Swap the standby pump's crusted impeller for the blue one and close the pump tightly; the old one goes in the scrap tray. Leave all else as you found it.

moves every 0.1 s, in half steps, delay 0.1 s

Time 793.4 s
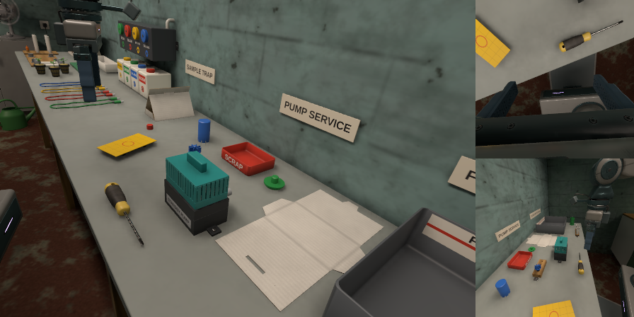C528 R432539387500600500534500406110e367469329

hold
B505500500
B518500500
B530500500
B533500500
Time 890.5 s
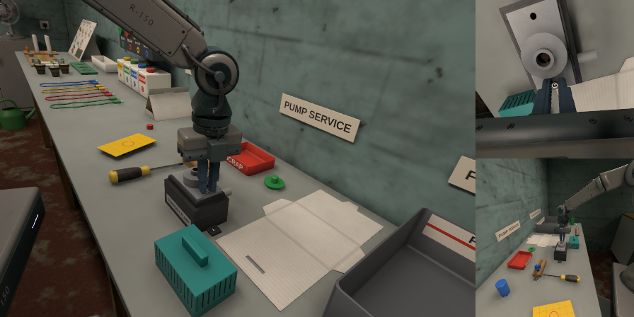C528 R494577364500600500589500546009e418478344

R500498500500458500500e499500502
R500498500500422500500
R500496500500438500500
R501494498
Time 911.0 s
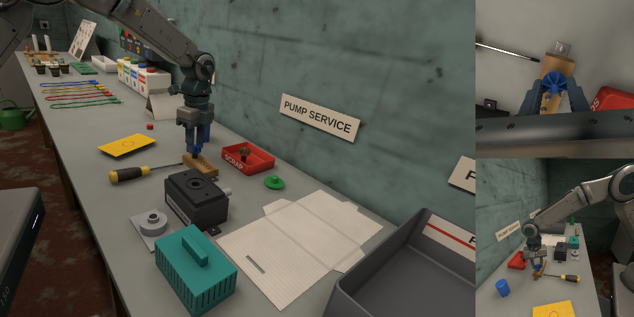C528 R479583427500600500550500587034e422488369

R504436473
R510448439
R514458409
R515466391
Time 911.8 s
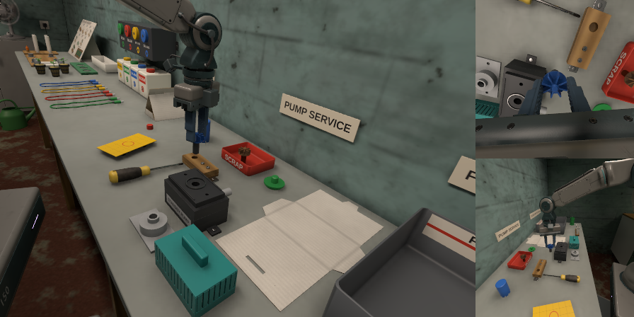C528 R484564395500600500549500587034e412477349

R515474395
R512492417
R507512444
R504536473
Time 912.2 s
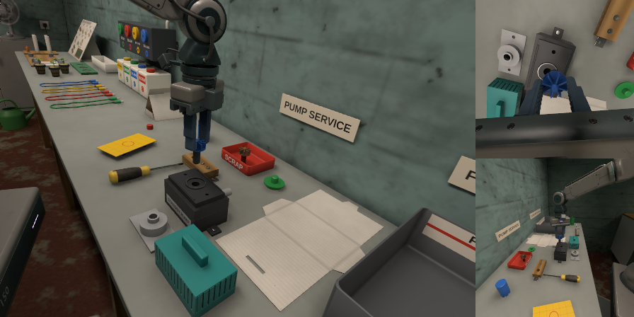C528 R487560375500600500549500587034e409475343

R502550492
R500538500
R499514502
hold
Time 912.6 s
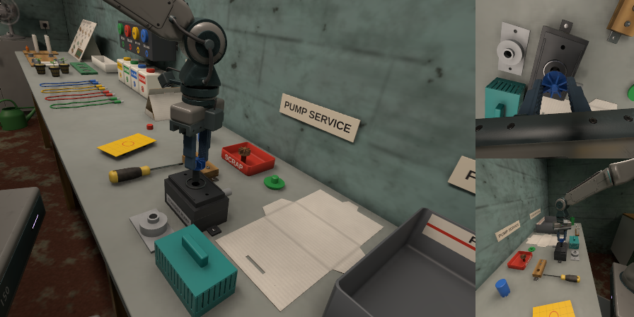C528 R487568373500600500549500587034e411476344

hold
R500510500
R500522500
R500534500
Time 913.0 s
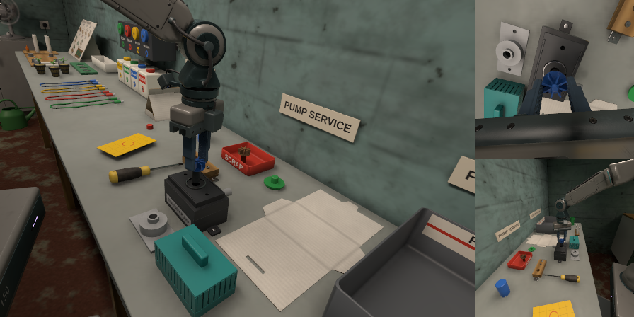C528 R487570373500600500549500587034e412476344

R500540500
R498536499
R498528499
R500516500
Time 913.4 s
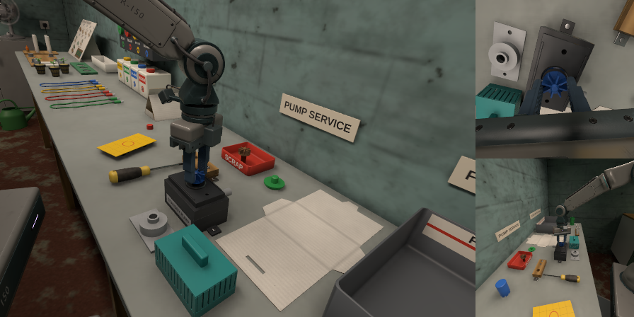C528 R487577373500600500549500587034e415477345

Re499500509
hold
R500502500
R500502500500500500521
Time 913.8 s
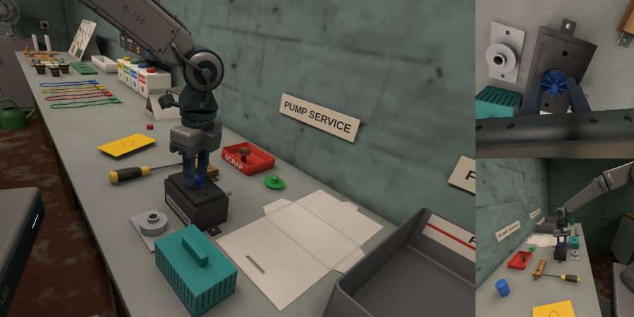C528 R487579373500600500549500587034e415477346

hold
hold
hold
R500494500
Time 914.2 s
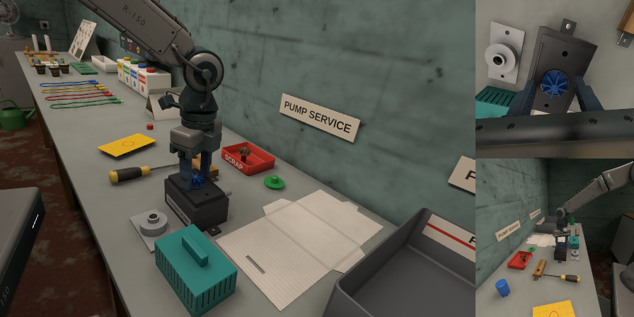C528 R487579373500600500549500587055e415477346

R498466499500502500500
R494440494500504500504
R482446483500510500500
R469470470500518500509
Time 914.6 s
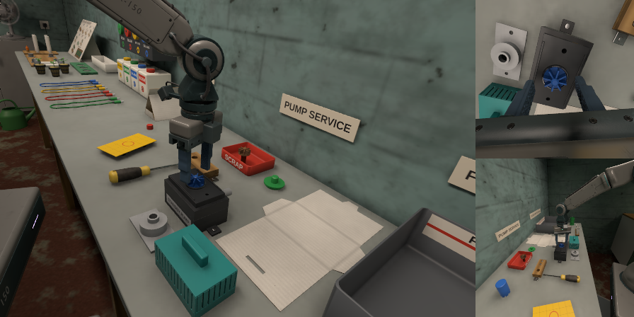C528 R486571372500600500551500586059e410475344

R448496451500530500500
R432516437500540500505
R435534441500538500500
R449548452500530500500
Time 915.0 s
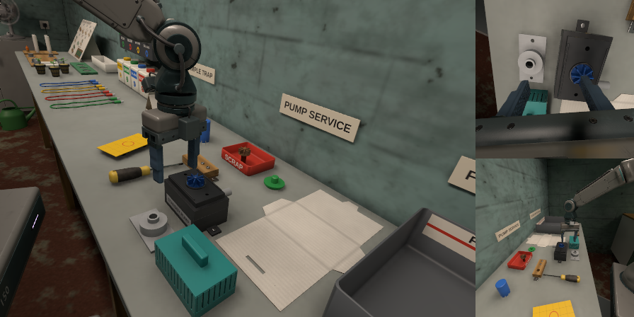C528 R474571361500600500570500572073e399471339

R469564470499520502500
R483572485499510502500
R494550494
hold
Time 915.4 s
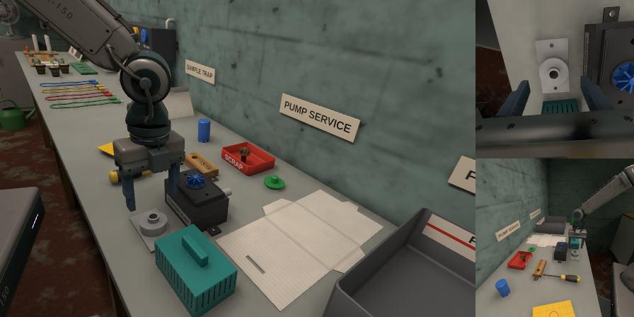C528 R469585356499600500578500563073e401472339

hold
hold
R502522501
R500544500
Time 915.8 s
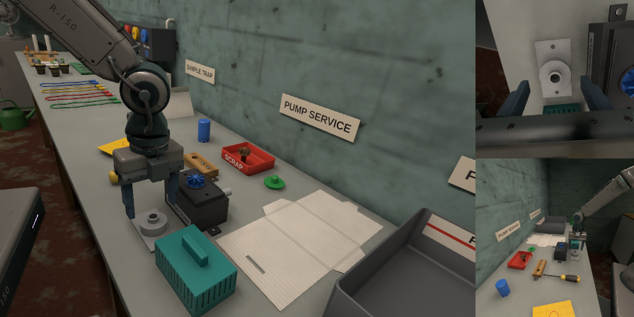C528 R469585356500600500578500563073e403472340

R499552502
R500542500
R500526500
R500512500
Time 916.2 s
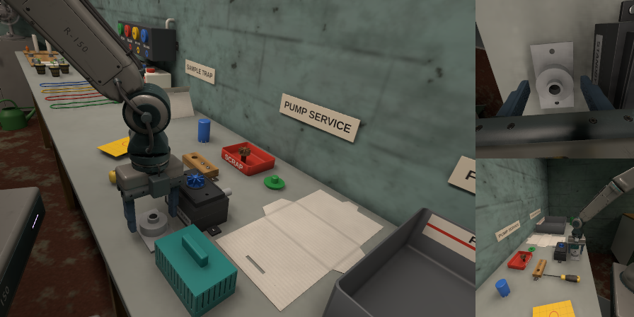C528 R469595356500600500578501563073e409474342

hold
hold
R500500500500500500460
R500500500500500500460
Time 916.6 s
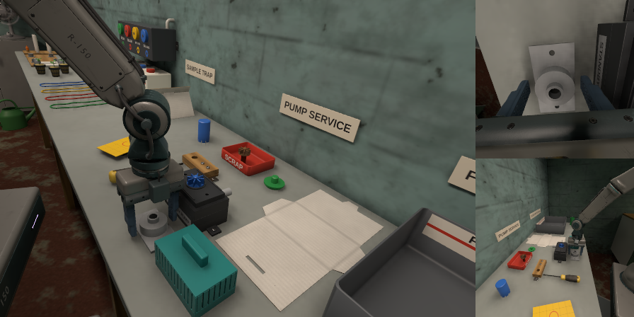C528 R469596356500600500578500563072e409474342

R500500500500500500460
R500498500500500500490
R500498500500500500490
R500500500501500498490
hold
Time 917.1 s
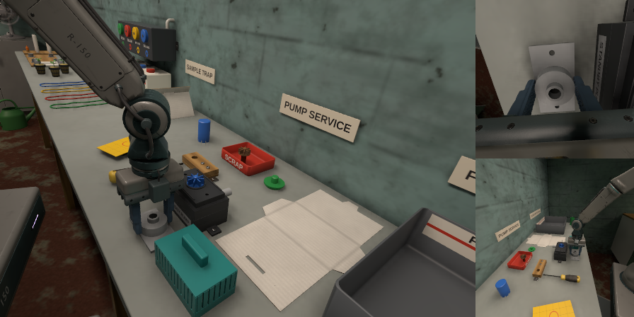C528 R469596356500600500578500563053e409474342

hold
hold
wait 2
R502462501
R507424504
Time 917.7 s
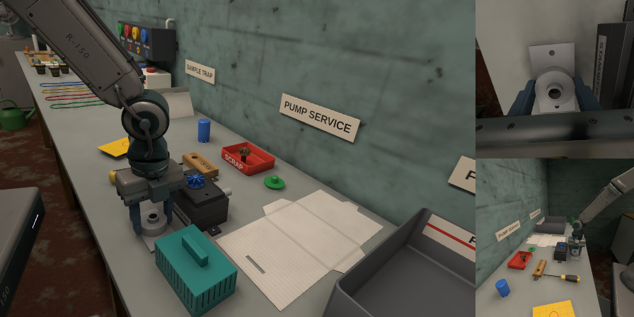C528 R469594356500600500578500563053e407474341

R510400511
R516400516
R527416525499500502500
R538438534
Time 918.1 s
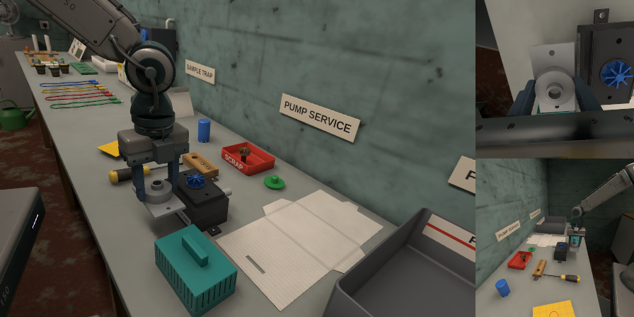C528 R472573359500600500578500563053e398471339

R550464545
R558482552500502500500
R556498551
R549512547
